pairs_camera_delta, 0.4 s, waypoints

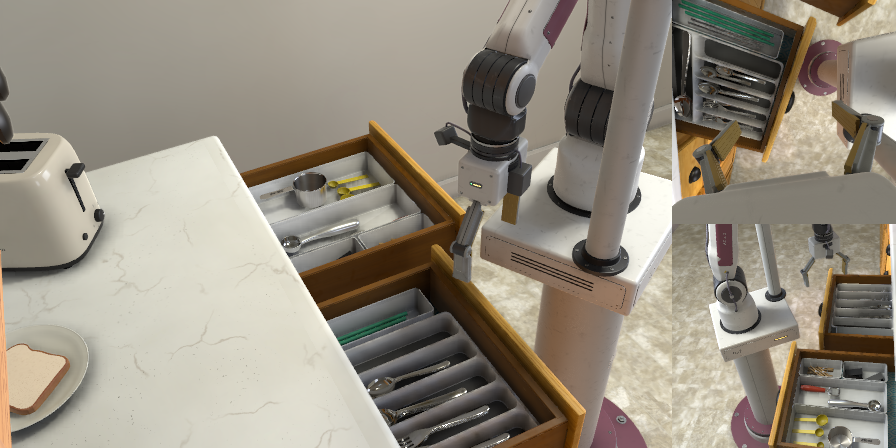R 229 38 1037, 8 78 62, 59 -54 60, 143. Camera 927, -9 -78 -62

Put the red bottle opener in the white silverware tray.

position x=-39 y=-40 z=+71 rotation rx=-2.7 ry=-12.4 rz=-4.6 grip=-80
